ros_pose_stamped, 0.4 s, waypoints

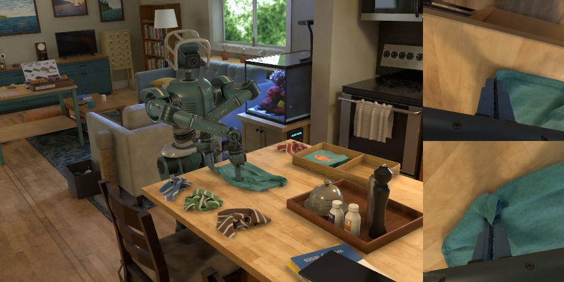R 550 -98 26, 12 1 -99, -90 43 -10, 4. L 354 -110 33, 24 -2 -97, 1 100 -2, 3. Base. Camera 1931 -1220 843, -77 55 -33, 59 80 -5
right_pose: {position: {x: 0.5499, y: -0.0975, z: 0.0258}, orientation: {x: -0.533, y: 0.844, z: -0.028, w: 0.052}}
right_gripper: {position: 0.0044}
left_pose: {position: {x: 0.3539, y: -0.1104, z: 0.0329}, orientation: {x: 0.006, y: 0.993, z: -0.009, w: 0.120}}
left_gripper: {position: 0.0032}
base: {forward: 0.0000, left: 0.0000, turn_left: 0.000}

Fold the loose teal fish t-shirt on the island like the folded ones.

right_pose: {position: {x: 0.5494, y: -0.1007, z: 0.0213}, orientation: {x: -0.537, y: 0.842, z: -0.024, w: 0.046}}
right_gripper: {position: 0.0042}
left_pose: {position: {x: 0.3539, y: -0.1105, z: 0.0329}, orientation: {x: 0.006, y: 0.993, z: -0.009, w: 0.120}}
left_gripper: {position: 0.0035}
base: {forward: 0.0001, left: -0.0001, turn_left: 0.000}
